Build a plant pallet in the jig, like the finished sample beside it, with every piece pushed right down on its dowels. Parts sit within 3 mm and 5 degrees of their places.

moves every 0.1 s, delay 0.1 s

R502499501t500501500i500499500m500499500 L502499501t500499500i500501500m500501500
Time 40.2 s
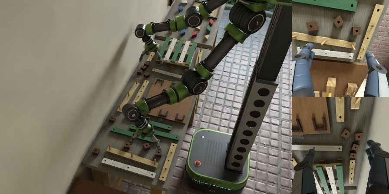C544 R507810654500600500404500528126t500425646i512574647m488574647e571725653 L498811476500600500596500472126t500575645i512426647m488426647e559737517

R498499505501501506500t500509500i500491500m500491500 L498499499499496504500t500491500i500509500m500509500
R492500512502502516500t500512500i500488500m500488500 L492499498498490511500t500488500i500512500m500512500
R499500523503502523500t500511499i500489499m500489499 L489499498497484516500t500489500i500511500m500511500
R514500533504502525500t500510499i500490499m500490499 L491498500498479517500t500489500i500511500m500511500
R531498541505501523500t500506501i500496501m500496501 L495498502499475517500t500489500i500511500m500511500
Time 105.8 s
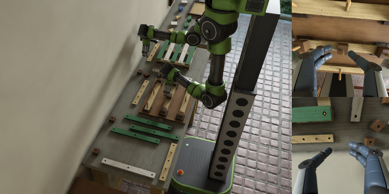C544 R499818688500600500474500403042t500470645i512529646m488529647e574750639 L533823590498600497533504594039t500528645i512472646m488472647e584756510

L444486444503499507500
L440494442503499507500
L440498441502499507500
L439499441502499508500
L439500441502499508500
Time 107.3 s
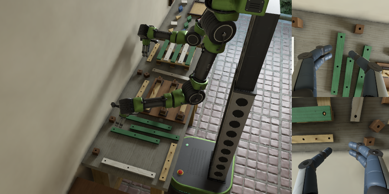C544 R499818688500600500474500403042t500470645i512529646m488529647e574750639 L461818521470595509527500596041t500530645i512471646m488471647e559755517

L470499469
L485498484500499502500
L496499495
hold
hold
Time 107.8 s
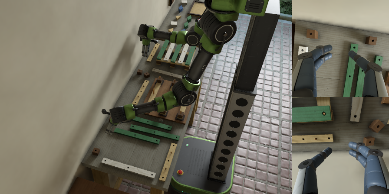C544 R499818687500600500474500403042t500470645i512529646m488529647e574750639 L451818511466593510526500596041t500530645i512471646m488471647e547752512

hold
L501499500
hold
hold
hold
B500504500
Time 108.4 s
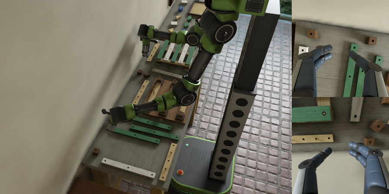C544 R499818688500600500474500403042t500470645i512529646m488529647e574750639 L451818511466593509526500596041t500530645i512471646m488471647e547752512

B501515500
B502530500
R500498496501500500500 B503543500
B503550500
B502552500
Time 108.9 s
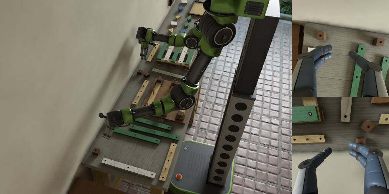C544 R495819677500600499474499403042t500470645i512529646m488529647e571750630 L447818500466593509526501596041t500530645i512471646m488471647e544752503

B502546500
L503497503 B502534500
B501517500
hold
hold
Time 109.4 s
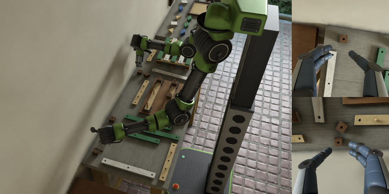C544 R489818657500600501474501403042t500470645i512529646m488529647e564750610 L440819481466593510526499596041t500530645i512471646m488471647e538752484

hold
hold
hold
R499498495
hold
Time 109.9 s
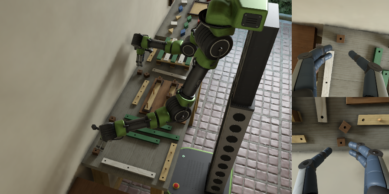C544 R489818660500600500474500403042t500470645i512529646m488529647e565750611 L441818483466593509526500596041t500530645i512471646m488471647e537752484

hold
hold
R515502500 L489498508
R522505498 L477501512
R508514502 L471511513
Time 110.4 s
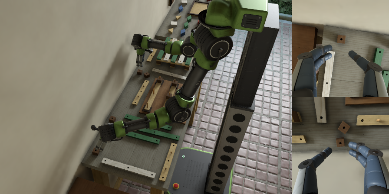C544 R491819659500600500474500403042t500470645i512529646m488529647e565751611 L439818483466593509526500596041t500530645i512471646m488471647e537752484

R485520508 L475520511
R476519509 L485519507
R483513507 L492512504
hold
R501501501
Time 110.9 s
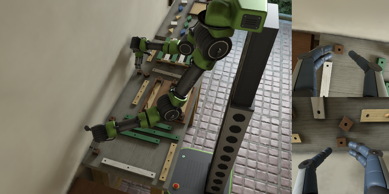C544 R487825661501600500474500403042t500470645i512529646m488529647e561749613 L431824487466594509526500596041t500530645i512471646m488471647e527748483

R503499500500500501500
hold
hold
hold
hold
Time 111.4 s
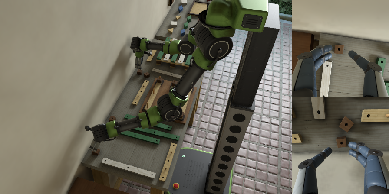C544 R487825661500600500474500403042t500470645i512529646m488529647e561749613 L431824487466593509526500596041t500530645i512471646m488471647e527748483

R500510498
R500520496500501500500
R500529495
R500531497
R500528498
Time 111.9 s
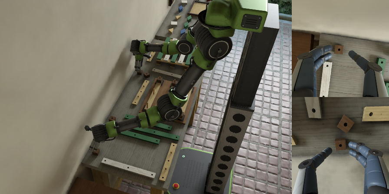C544 R487832660500600500473500404042t500470645i512529646m488529647e559748613 L431824487466593509526500596041t500530645i512471646m488471647e527748483

R501522499t500504500i500496500m500495499
R501514500t500512500i500489500m500488499
Rt500503500i500499500m500498500
R501503501t500509497i500493498m500493498
Rt500520492i500484495m500484495
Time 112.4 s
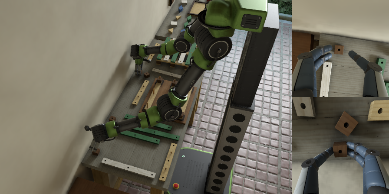C544 R487839660500600500473500404031t500476645i512524646m488524647e555746615 L431824487466593509526500596041t500530645i512471646m488471647e527748483

R501500500t500530485i500475491m500474490
Rt500530485i500475490m500474490
Ri500474490m500474489
hold
R502490499
R503474498499501500500
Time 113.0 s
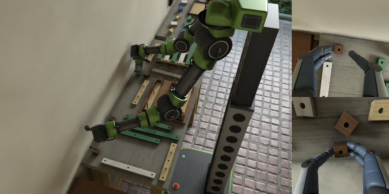C544 R487839660500600500473500404025t500480644i512522646m488522646e554745615 L431824487466593509526500596041t500530645i512471646m488471647e527748483

R509458492
R519446482
R529446468499501500500
R538453455
R542465445499501500500
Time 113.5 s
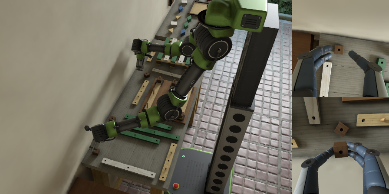C544 R491824656500600499472499404025t500480644i512522646m488522646e566751610 L431824487466593509526500596041t500530645i512471646m488471647e527748483

R543477438498501500500
R538486433498501500500
R530493428498501500500
R521498425498501500500
R513501423498501500500
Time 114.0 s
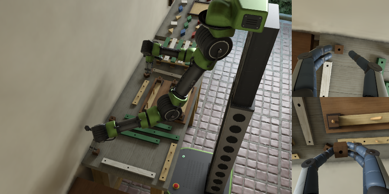C544 R506814631499600498471498404025t500480644i512522646m488522646e587756600 L431824487466593509526500596041t500530645i512471646m488471647e527748483

R510506427498502500500
R510511436
R510514453
R507512473
R504508488
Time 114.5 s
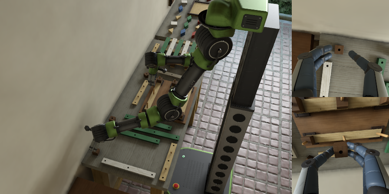C544 R511817604499600497469497405025t500480644i512522646m488522646e592757598 L431824487466593509526500596041t500530645i512471646m488471647e527748483

hold
R501501500499500500500
hold
hold
hold
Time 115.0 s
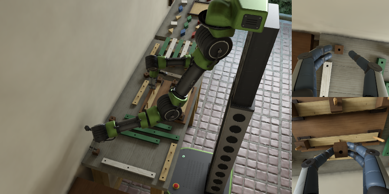C544 R511819601499600496469496405025t500480644i512522646m488522646e592757598 L431824487466593509526500596041t500530645i512471646m488471647e527748483

hold
hold
R502500501
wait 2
R502501501
R502503501501500500500t500528487i500474489m500473489
R502505501
R501506501501501500500
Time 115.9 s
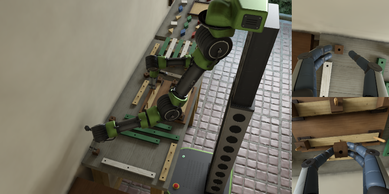C544 R512820601499600496469496405025t500480644i512522646m488522646e592757598 L431824487466593509526500596041t500530645i512471646m488471647e527748483

R501507501
R501507501
R501507500
R501507500500500500500
R501507500
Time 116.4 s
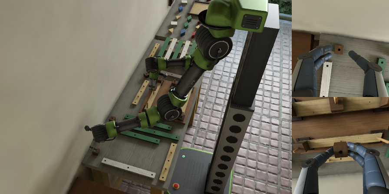C544 R512822601499600497468497405025t500479644i512522646m488522646e592757598 L431824487466593509526500596041t500530645i512471646m488471647e527748483

hold
hold
hold
hold
R501506501
R501512501 L501500500
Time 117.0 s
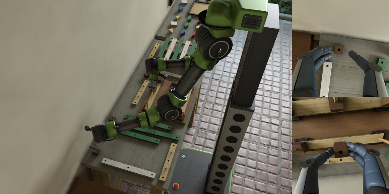C544 R512824601499600497468497405025t500480644i512522646m488522646e592757598 L431824487466593509526500596041t500530645i512471646m488471647e527748483

R501519501 L500510499500498501500
R501521501 L498521499500497501500
R502522501 L498531499
R502519500t500521491i500479492m500479492 L499534500
R502513500t500507498i500493498m500492498 L500530500499499500500
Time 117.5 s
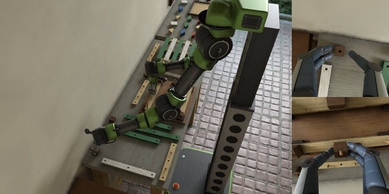C544 R512832601499600497468497405025t500480644i512522646m488522646e590757597 L430831486465593509524500597041t500530645i512471646m488471647e524747483

R501505500t500499500i500501500m500501500 L501523500t500496500i500504500m500504500
Rt500498500i500502500m500502500 L501513500t500489500i500511500m500512500
Rt500498500i500503500m500503500 L502507501t500497500i500501500m500502500
R502499501t500498500i500503500m500503500 Lt500491497i500507498m500507498
Rt500498500 Lt500479491i500515495m500516494
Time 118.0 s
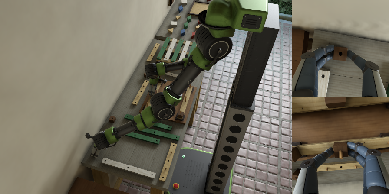C544 R512834601499600497468497405032t500476644i512525646m488525646e590757597 L430839486465593508523501597031t500524646i512476646m488476647e519744481

Rt500498500i500502500m500502500 Lt500469485i500525491m500526490
Rt500497501m500502500 Lt500470484i500525490m500526489
Rt500497501i500501500 Lt500471485i500526490m500527489
Rt500497501i500501500 L502499500
hold
Lt500472486
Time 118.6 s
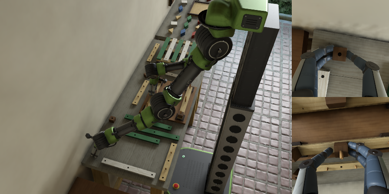C544 R512834601499600497468497405039t500472645i512528646m488528646e590757597 L430839486465593508523501597025t500520643i512478646m488478646e519744481

Rt500499500 L502499500
L502499500
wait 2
R501483500t500499500i500501500m500501500 L502481501
R500466503500501500500 L503463503
R497456517500506500500 L511446512
R493458536501513500500 L523442524500501500500
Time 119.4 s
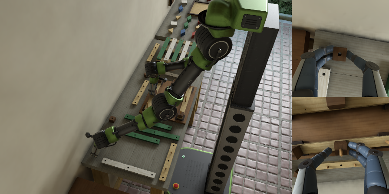C544 R511830601499600497468497405041t500470645i512528646m488529646e591757597 L430835486465593508523501597025t500520643i512478646m488478646e522746482

R488471555501519500500 L536453540
R485483568501523499500 L545469552499501500500
R484494574501524499500 L551485560499501500500
R483498576501525499500 L553494562
R483501577502525499500 L555498562500502501500
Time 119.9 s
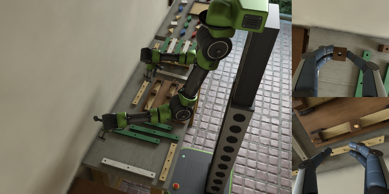C544 R507818621499600498446498416042t500470645i512529646m488529646e583756599 L443819501465593507524502597025t500520643i512478646m488478646e543754490

R484504574502524499500 L555500562
R487512563502521500500 L555500562
R490519548501517500500 L555500562500501500500
R494517529501511500500 L554500561500501500500
R497510514501506500500 L554500561500502500500
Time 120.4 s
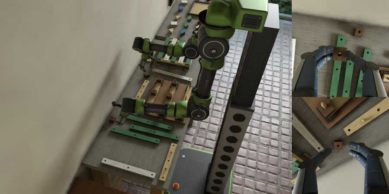C544 R500822649500600499423499437042t500470645i512529646m488529646e567751609 L464818527464593507526503597025t500520643i512478646m488478646e565757492

L554500560
L555500561
L555500561500501500500t500472487i500527489
L553500560500502500500
R501499499 L549500556
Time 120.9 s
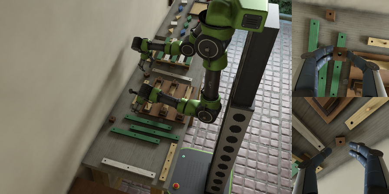C544 R499824653500600500419500441042t500470645i512529646m488529646e563750611 L486819552464593506527504596025t500520643i512478646m488478646e575756487

L542500548
L528501532
L515502516
hold
L502501500
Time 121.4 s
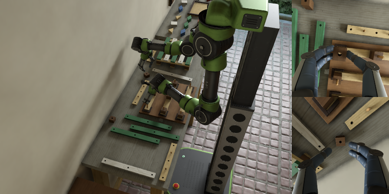C544 R499824653500600500419500441042t500470645i512529646m488529646e564750611 L501819569464593506529504596025t500520643i512478646m488478646e572756484

hold
hold
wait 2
R500499499 L500500499
L499500499
hold
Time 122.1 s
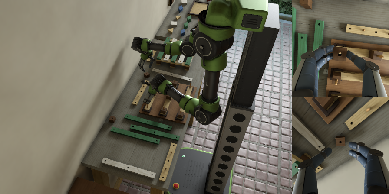C544 R499824653500600500419500441042t500470645i512529646m488529646e564750611 L501819569465593507529504596025t500520643i512478646m488478646e572756484

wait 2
R501500499
hold
L501500500
L502501499500501501500t500473488
L502503499
L502505499
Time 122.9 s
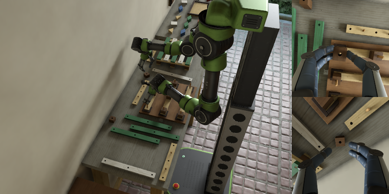C544 R499824652500600500419500441042t500470645i512529646m488529646e563750611 L501820569464593507529504596026t500521644i512478646m488478646e572756484

L502507499
L501507499
L501507500
L500507500
hold
